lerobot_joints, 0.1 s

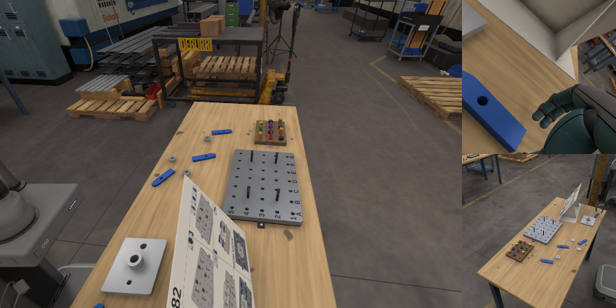R joints 22 31 -34 106 73 36 -88, 420 -327 27, 0 0 -100, 96 -29 0, 43, tips 13 12 104, 18 67 105, 3 67 105. Torso joints 506. Base. Camera 770 -432 633, -1 79 -61, 100 0 -1
{"j1.pos": 21.5, "j2.pos": 30.7, "j3.pos": -34.5, "j4.pos": 105.6, "j5.pos": 73.4, "j6.pos": 36.1, "j7.pos": -88.4, "grip.pos": 53, "thumb_x.pos": 13.0, "thumb_y.pos": 11.6, "thumb_z.pos": 104.1, "index_x.pos": 17.7, "index_y.pos": 66.9, "index_z.pos": 105.3, "middle_x.pos": 3.5, "middle_y.pos": 67.0, "middle_z.pos": 104.9, "t1.pos": 505.9, "forward.pos": 0.0, "left.pos": 0.0, "turn_left.pos": 0.0}

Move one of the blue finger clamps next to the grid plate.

{"j1.pos": 20.2, "j2.pos": 29.5, "j3.pos": -34.6, "j4.pos": 106.7, "j5.pos": 72.8, "j6.pos": 35.2, "j7.pos": -87.6, "grip.pos": 53, "thumb_x.pos": 13.1, "thumb_y.pos": 11.3, "thumb_z.pos": 104.1, "index_x.pos": 17.7, "index_y.pos": 67.1, "index_z.pos": 105.3, "middle_x.pos": 3.5, "middle_y.pos": 67.2, "middle_z.pos": 104.9, "t1.pos": 505.9, "forward.pos": 0.0, "left.pos": 0.0, "turn_left.pos": 0.0}
